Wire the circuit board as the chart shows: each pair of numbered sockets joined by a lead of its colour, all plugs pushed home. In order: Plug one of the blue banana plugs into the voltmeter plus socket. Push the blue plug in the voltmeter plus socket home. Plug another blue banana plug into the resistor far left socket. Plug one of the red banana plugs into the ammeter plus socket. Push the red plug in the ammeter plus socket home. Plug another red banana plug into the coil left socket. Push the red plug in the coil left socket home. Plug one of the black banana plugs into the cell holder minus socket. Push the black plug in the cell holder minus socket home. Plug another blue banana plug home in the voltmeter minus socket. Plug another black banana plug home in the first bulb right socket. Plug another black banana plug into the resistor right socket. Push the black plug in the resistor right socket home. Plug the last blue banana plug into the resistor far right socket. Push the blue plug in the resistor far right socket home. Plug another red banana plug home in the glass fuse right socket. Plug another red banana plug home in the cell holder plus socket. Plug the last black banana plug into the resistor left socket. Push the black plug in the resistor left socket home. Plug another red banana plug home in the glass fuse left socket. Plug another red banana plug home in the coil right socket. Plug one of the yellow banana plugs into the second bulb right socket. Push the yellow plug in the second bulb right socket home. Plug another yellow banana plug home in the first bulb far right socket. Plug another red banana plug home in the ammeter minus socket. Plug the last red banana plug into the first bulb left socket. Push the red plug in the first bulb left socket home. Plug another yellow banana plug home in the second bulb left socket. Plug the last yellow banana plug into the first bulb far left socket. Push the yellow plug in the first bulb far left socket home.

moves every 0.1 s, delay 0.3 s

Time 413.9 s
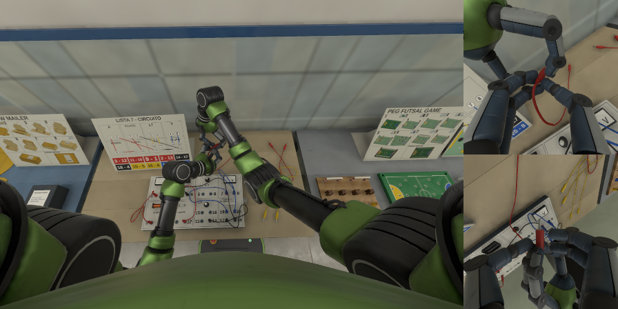C562 R483673351531587461586457472023t500480629i512519631m488520631e525637296 L480671347520546587579545458000t500508643i512487647m488499643e441654223 E500562

R500492508t500503500i500496500m500496500 L496497490499499500500
R505493514502501501500t500502499i500499499m500499499 L495497485496497499500i500527486
R514500518504503503500t500503500i500497500m500497500 L494497482491493497500t500479488
R528515521507505505500t500502499i500499499 L495499478483487494500
